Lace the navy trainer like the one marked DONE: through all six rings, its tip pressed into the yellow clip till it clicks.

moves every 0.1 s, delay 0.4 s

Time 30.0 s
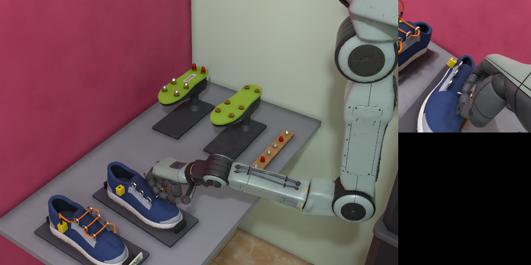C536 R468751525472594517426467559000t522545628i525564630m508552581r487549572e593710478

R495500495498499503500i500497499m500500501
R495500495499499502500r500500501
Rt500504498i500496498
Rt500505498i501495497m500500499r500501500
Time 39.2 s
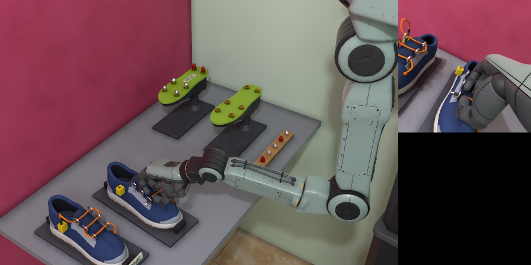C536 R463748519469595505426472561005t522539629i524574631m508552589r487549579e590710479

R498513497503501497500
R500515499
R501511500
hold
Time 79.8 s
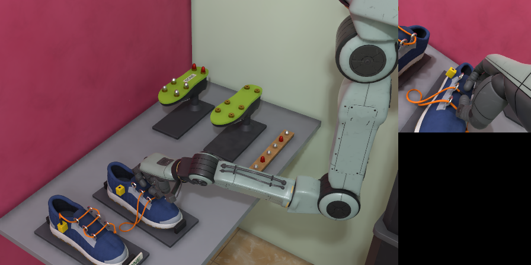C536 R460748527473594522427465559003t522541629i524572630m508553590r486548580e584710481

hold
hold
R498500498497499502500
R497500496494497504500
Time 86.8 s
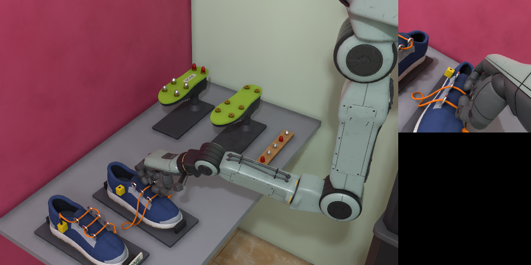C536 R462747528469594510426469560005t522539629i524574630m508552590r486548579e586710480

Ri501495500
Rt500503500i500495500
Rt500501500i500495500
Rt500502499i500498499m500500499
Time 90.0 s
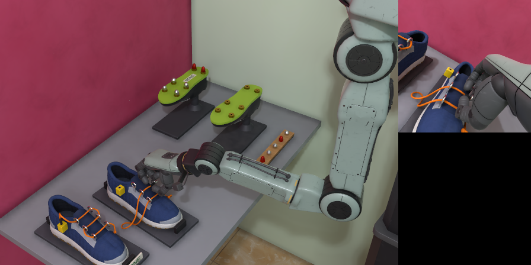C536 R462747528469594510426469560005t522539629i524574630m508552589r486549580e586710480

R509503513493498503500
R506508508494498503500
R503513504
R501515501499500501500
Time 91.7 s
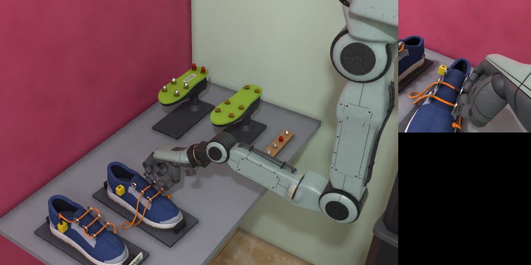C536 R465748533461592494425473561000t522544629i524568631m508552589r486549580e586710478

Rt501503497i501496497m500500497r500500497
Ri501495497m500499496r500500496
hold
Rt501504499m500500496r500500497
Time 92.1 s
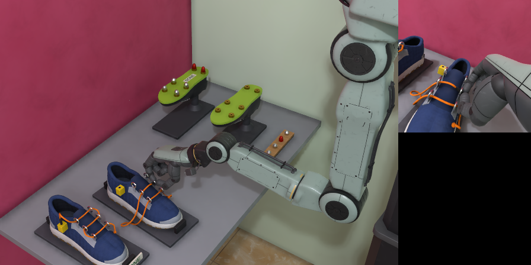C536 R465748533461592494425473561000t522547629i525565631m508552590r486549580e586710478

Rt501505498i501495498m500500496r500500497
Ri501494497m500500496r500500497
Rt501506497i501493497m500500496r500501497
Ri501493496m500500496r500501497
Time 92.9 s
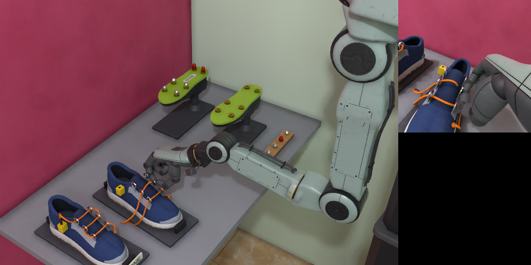C536 R465748533461592494425473561000t522547628i525564631m508552580r486549572e586710478

R511497515r500501498
R508498511t501504498r500501499
Rt501506497i501494497
hold
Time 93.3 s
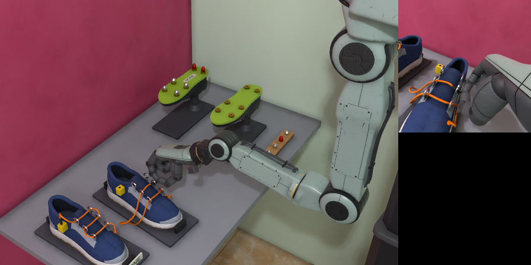C536 R468748536461592494425473561000t523548628i525563630m508553577r486551568e587710478

R500500500
hold
Rt501503498i501496498m500501498r500501499
Rt500501500i500498500m500500501r500501500
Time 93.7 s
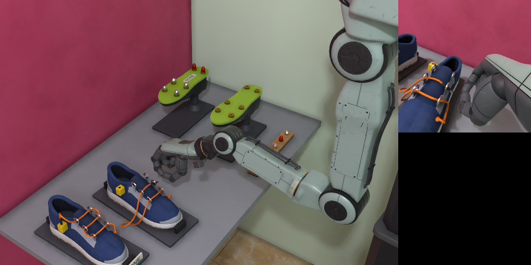C536 R470747539461592494425473561000t522548628i525563630m508554575r486552567e587710477

Rt500500499i500499500m500500502r500499502
Rt500499500i500501500m500499505r500498504
Rt500495500i500506500m500496505r500499506
Rt500491501i499511500m500499510r500499506
Ri499511500m500500507r500499507
Ri499506500m500501507r500499506
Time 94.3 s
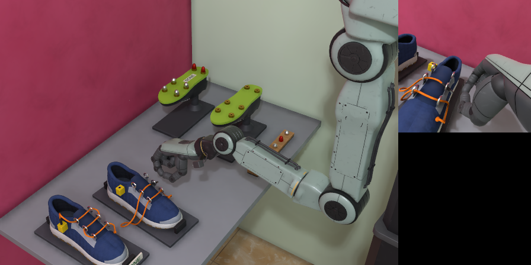C536 R470747540461592494425473561000t522547628i525563631m508554576r486552567e587710477

Rm500500504r500498505
hold
Rr500499501
hold
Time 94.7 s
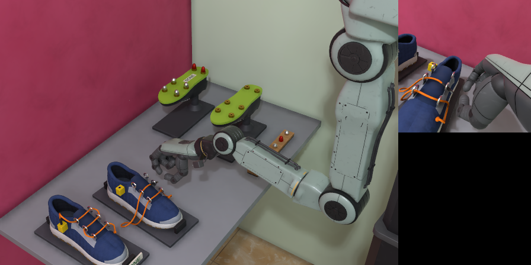C536 R470747540461592494425473561004t522540629i524573631m508552585r486550575e587710477

hold
R498500496
R494502492
R492503490
R492502489
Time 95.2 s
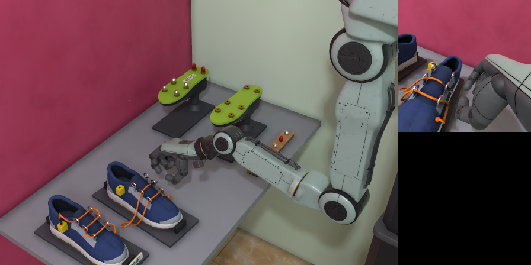C536 R470747540461592494425473561007t522538629i524575631m508552589r486548580e587710477

R493502490
R494502492
R496501495
hold
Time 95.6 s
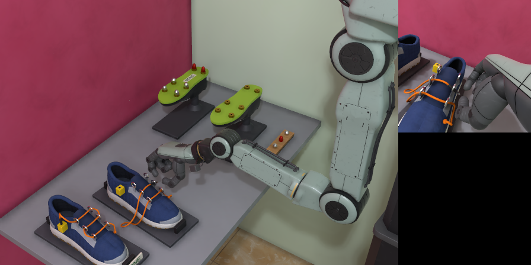C536 R468748536461592494425473561007t522538629i524575631m508552589r486548580e587710478

hold
R500500500t500501500i500499500
Rt500504500i500496500
Rt500505500i500495500
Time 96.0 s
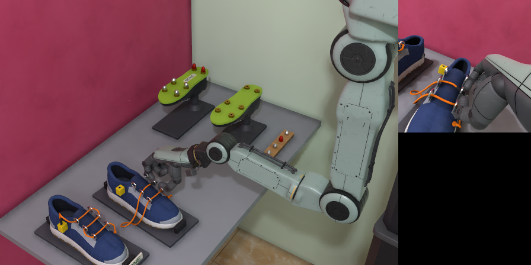C536 R466749533461592494425473561007t522538629i524575631m508552589r486548580e587710478

Ri500495500
Rt500503500i501495500
Rt500503500i501495500
Rt500503500i501495500
Rt500504500i500495500
Rt500500499i500499499
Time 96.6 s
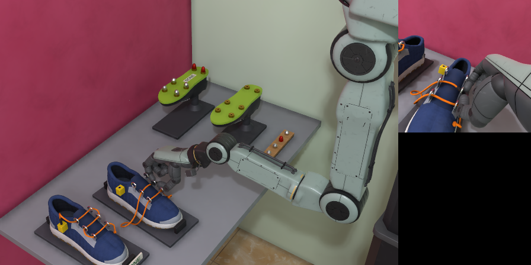C536 R465749533461592494425473561000t522542629i524570631m508552589r486548580e587710478

Rt501502498i501497498m500500499r500500499
Rt501505496i501494496m500500496r500500496
Rt501504498i501496498
Rm500500496r500500496
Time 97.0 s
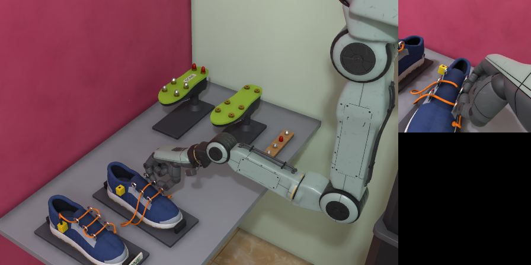C536 R466749533461592494425473561000t522545630i525566632m508552589r486548580e587710478

Rt500502499i500498499m500500496r500500497
Rt500503499m500500496r500500497
Ri500497498m500500496r500501497
Rt501502499i501498499m500500496r500501497
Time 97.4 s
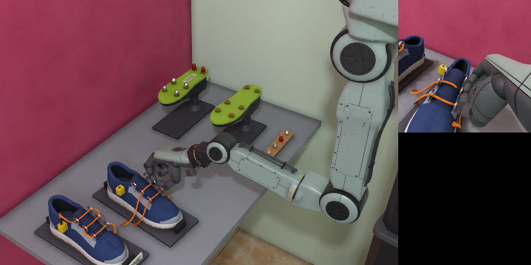C536 R466749533461592494425473561000t522545628i525565630m508552586r486548577e587710478

Rt501503498i501497498r500501497
R502501502t501504498i501496498m500501497r500501497
R505502506
R507502508t500503499i500497499m500501498r500501498
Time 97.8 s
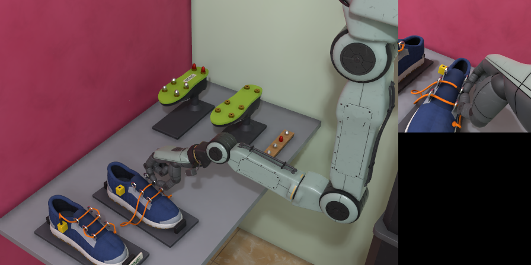C536 R466749533461592494425473561000t522545628i525565630m508552581r486548573e587710478

R507502509t500502499i500498499r500501499
R507500510m500500501r500501500
R508497511t500503498i500497499r500500501
R506497508t500503499
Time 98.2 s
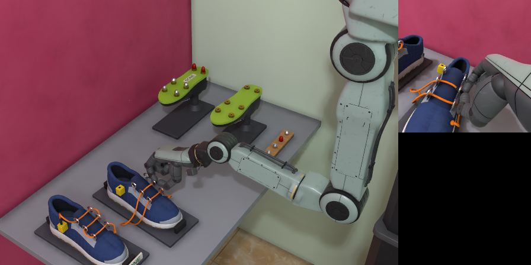C536 R467749534461592494425473561000t522545628i525565630m508553577r486550569e587710478

Rm500500501r500500501
hold
hold
hold
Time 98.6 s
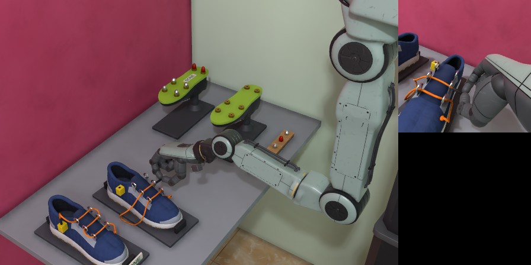C536 R470749539461592494425473561000t522546628i525564630m508553577r486551569e587710477

hold
hold
Ri500498499
Rt501503499i501497499
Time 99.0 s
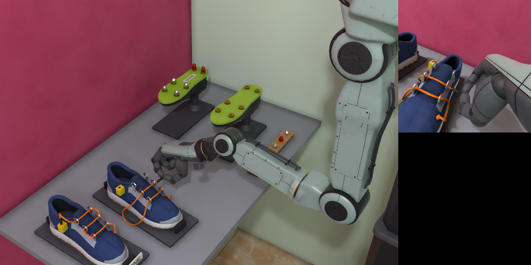C536 R470749539461592494425473561000t522546628i525564630m508553578r486551569e587710477

R507501506500503497500m500500499
R519504516500508492500t501504498i501496498r500500499
R526507522501511488500t501505498i501495498m500501498r500501498
R528509524501512486500t501506497i501495497
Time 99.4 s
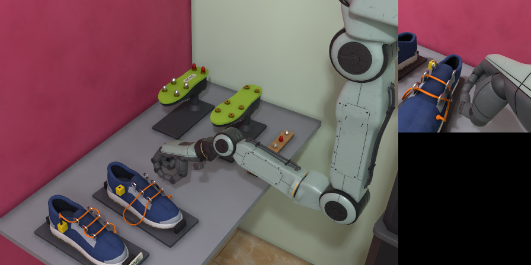C536 R470749539461592494425473561000t522547628i525563630m508553578r486551569e587710477

R528513523500513486500i501494497
R526519519500514485500t500505498i500496498m500500498r500501498
R522524515500513486500t500501500i499500500m500500499r500500499
R517527512499512487500m500499502r500499502
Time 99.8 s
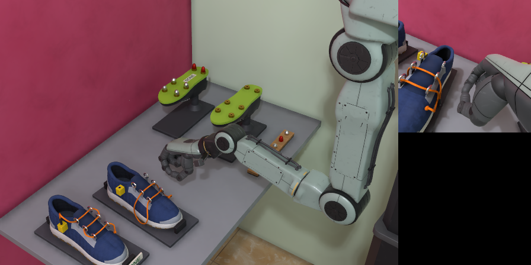C536 R478751545471596497429480568000t522548628i526562630m508554577r486551569e587710477

R510527506499509490500t500500499m500499504r500498504
R501521500500505495500m500499505r500498505
R494517496
R492516495500500499500m500500503
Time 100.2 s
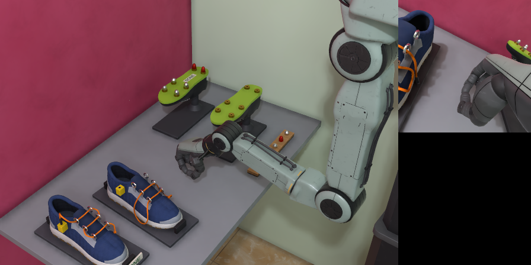C536 R490759554491600501441494581000t522548628i526562630m508554575r486552566e584710479

R494512496t501502500r500500501
hold
Rr500500501
R500500500
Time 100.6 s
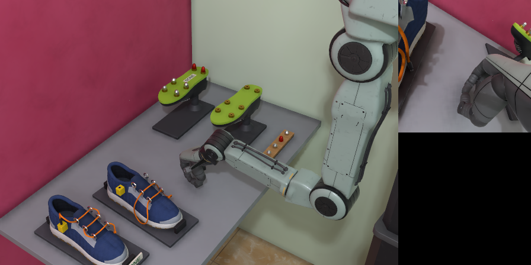C536 R492769555500600500449500586000t522547628i525563630m508553580r486550572e581711481

hold
Rt500500499i500500499m500500501r500500501
Rt500496500i500505500m500500503r500499503
Rt500493500i499509500r500499506
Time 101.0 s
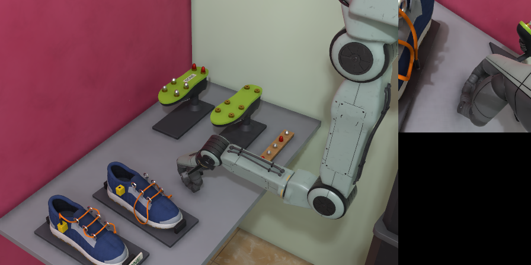C536 R490772554501600500449500586000t522547628i525563630m508553582r486550573e580711482

Rt500492501i498510501m500500503r500499506
Rm499500505
Rm499500503
Ri500501500m500500503
hold
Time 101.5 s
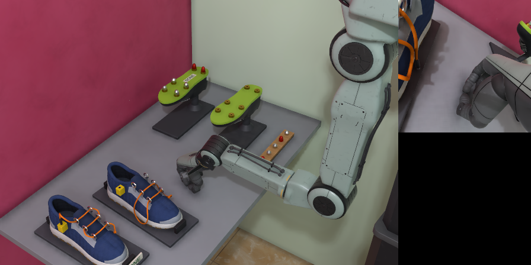C536 R490772554501600500449500586000t522542628i525569630m508553584r486549577e580711482

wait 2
R498481498500497504500t500501500i500499500
R494463496499494509500
R489462491497491514500
R484467486495488519500
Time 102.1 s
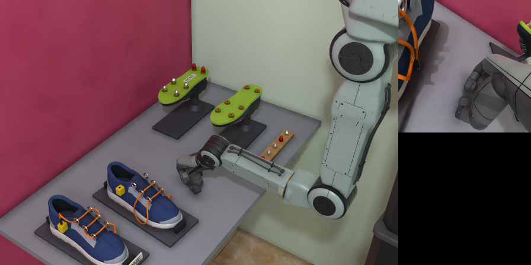C536 R490772554501600500449500586006t522538629i524574631m508553589r486548580e580711482

R482472485495486520500
R482476485496487520500
R481479485495488520500
R481484483495488519500
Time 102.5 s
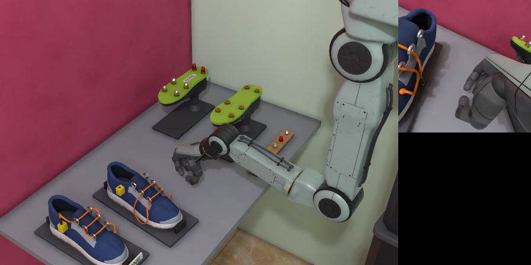C536 R486758551484599496440494580005t522539629i524574631m508553589r486548580e584710480

R480490482495488518500
R481498481495491514500
R484505483496494510500
R491506488498496506500
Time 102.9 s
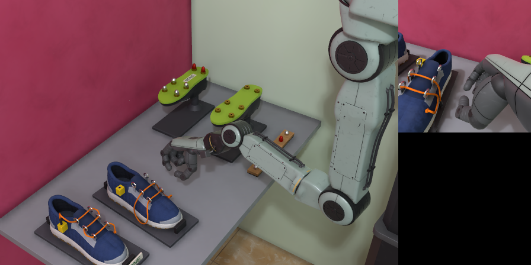C536 R476747543458589484429479568005t522539629i524574631m508553589r486548580e587710476

hold
R500500499499500501500
hold
R500501500
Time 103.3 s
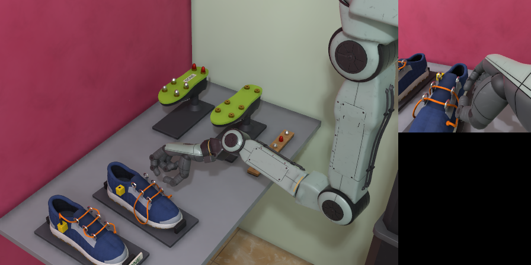C536 R468747535445579473426469560005t522539629i524574631m508553589r486548580e586710477

R497504499
R494508498
R493510497
R493509497
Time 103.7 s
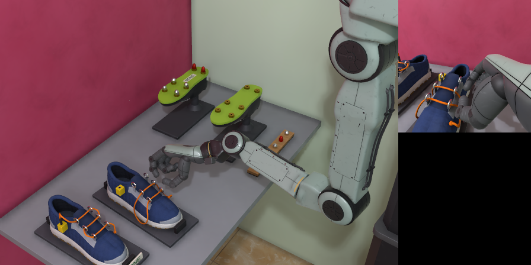C536 R468747535444578472426469560005t522539629i524574631m508553589r486548580e586710477

R495505498
hold
hold
hold
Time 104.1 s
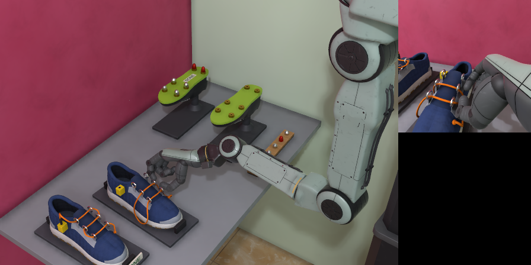C536 R466750534444578472426469560005t522539629i524574631m508553589r486548580e586710478

hold
Rt500502500i500496500
Rt500504500i501495500
Rt500504500i501495500
Rt500504500i501494500
Rt500503500i500495500
Rt500504500i500495500
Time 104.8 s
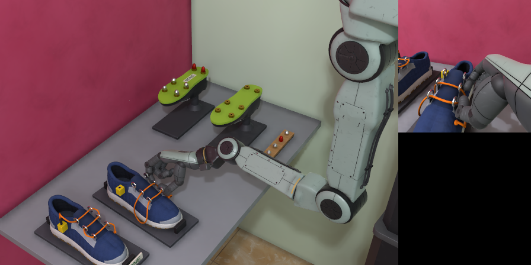C536 R465751533444578472426469560005t522539629i524573631m508553589r486548580e585710478

Rt500504500i501495499
Rt500505499i501495498
Rt500505499i501495498
Rt500502498i500497498
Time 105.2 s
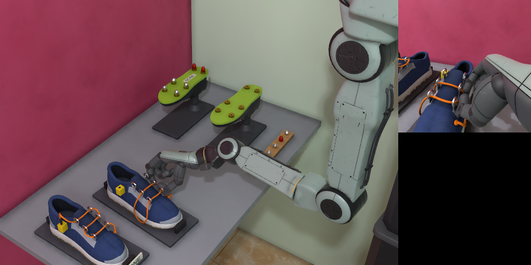C536 R465751533444578472426469560000t522544629i525566631m508553589r486548580e585710478

Rt501505497i501495497m500500498r500500498
Rt501508495i502492495m500500496r500500496
Ri502492495
Rm500500496r500500496
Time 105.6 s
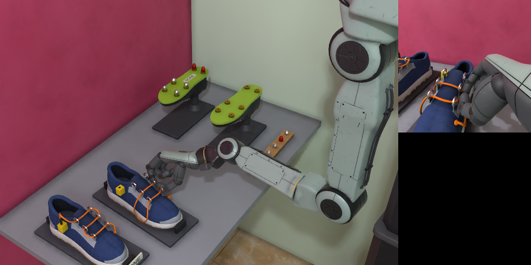C536 R465751533444578472426469560000t522546630i525564632m508553589r486548580e585710478

Rm500500496r500500497
Rm500500496r500500497
Rm500500496r500501497
Rm500500496r500501497
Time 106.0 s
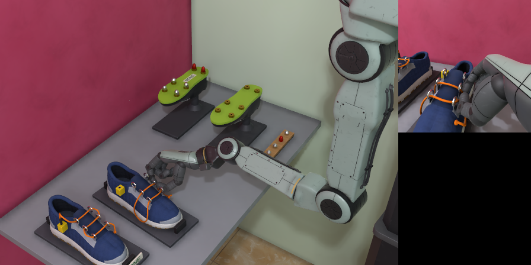C536 R465751533444578472426469560000t523546629i526563631m508553586r486548577e585710478

Rr500501497
Rm500500497r500501497
Rm500501497r500501497
R501499501501500499500r500501498
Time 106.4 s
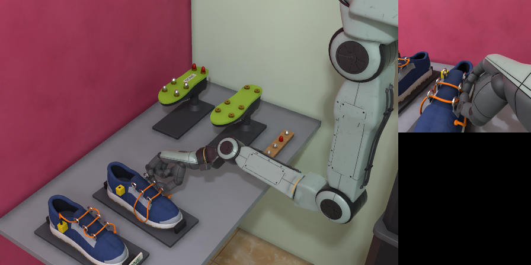C536 R465751533444578472426469560000t523546629i526563631m508553581r486549573e585710478

R504495504505502495500r500502498
R507490508509504491500r500501499
R509488509511505490500
R509488509511504490500
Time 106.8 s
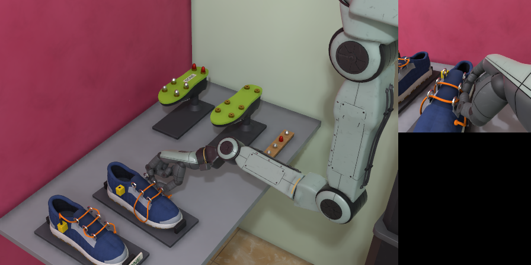C536 R465751533444578472426469560000t523546629i526563631m508553577r486550569e585710478

R508489509511504490500
R507490509510504490500
R504494505506503494500
hold
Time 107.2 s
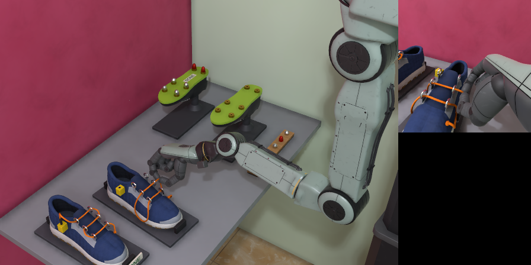C536 R468748537452587485426470560000t523546629i526563631m508554576r486552567e587710477

R500500500
hold
hold
hold
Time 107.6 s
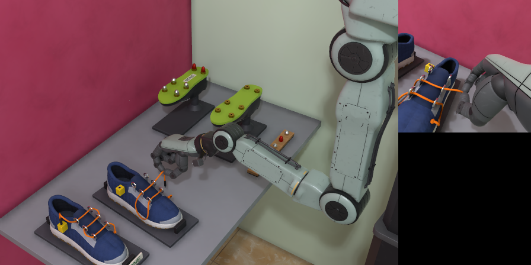C536 R471744541463593499425471560000t523546629i526563631m508554576r486552567e587710477

hold
hold
hold
R513499510500506494500
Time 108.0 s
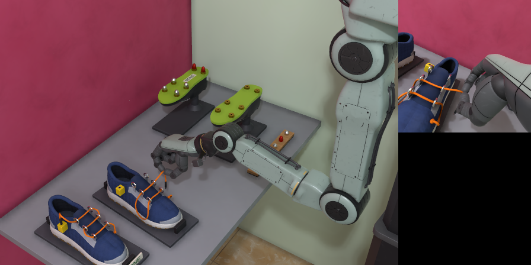C536 R471744541463593499426471560000t523546629i526563631m508554576r486552567e587710477

R526499521499512489500
R530499525498514487500
R530502524498514485500
R529509521498515484500
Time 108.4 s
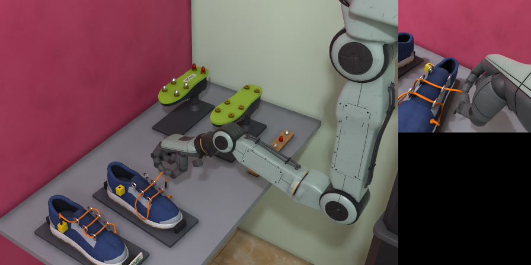C536 R471744541463593499426471560000t523546629i526563631m508554576r486552567e587710477

R526516517497515485500
R516519510497512488500
R504518503498508492500
R495516496500504495500
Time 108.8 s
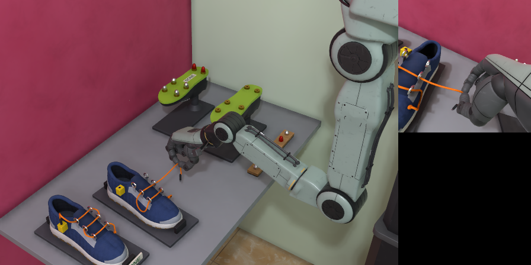C536 R484745551481598502435486574000t523546629i526563631m508554576r486552567e585710479

R489514493
R487513492
R488514492
R488514493
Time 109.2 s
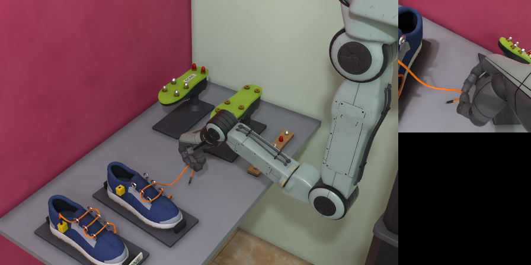C536 R492752555499600499448500585000t523546629i526563631m508554576r486552567e581711482

R488514493
R488514492
R487514493
R487514493
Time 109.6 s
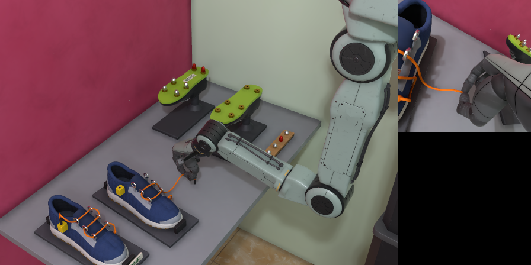C536 R487759552501600500449500586000t523546629i526563631m508554576r486552567e579710483

R489513493
R494508496
R498502499
hold
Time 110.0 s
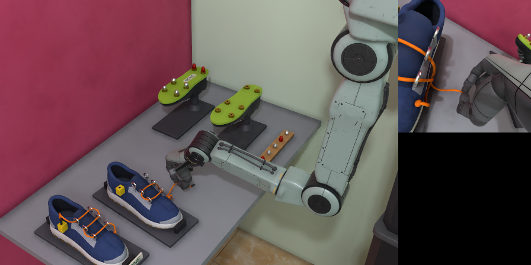C536 R481765549501600500449500586000t523546629i526563631m508554576r486552567e576710484

hold
hold
hold
hold
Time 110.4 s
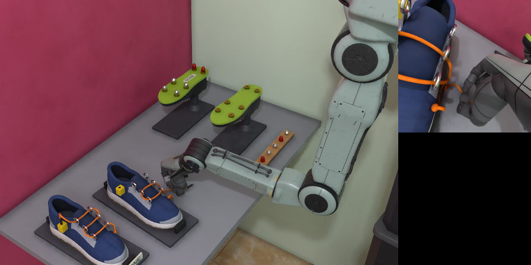C536 R478769547501600500449500586000t523546629i526563631m508554576r486552567e574710485

Rt500506497i500495497m500500502r500499502
Rt500499498i499503498m500499507r500498507
Rt499493499i498510499m500499512r500499509
Rt500492500i498511500r500500508
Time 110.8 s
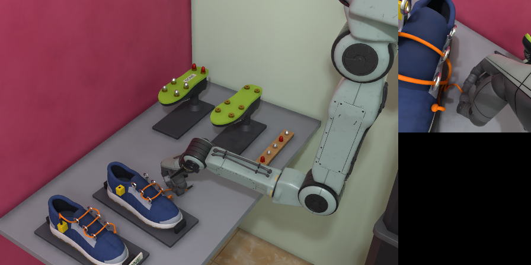C536 R478769547501600500449500586000t523546629i526563631m508554576r486552567e574710485

Rt500492501i499509501m499500507r500499506
Rt500497501i499503501
Rm500500502
Ri500499500
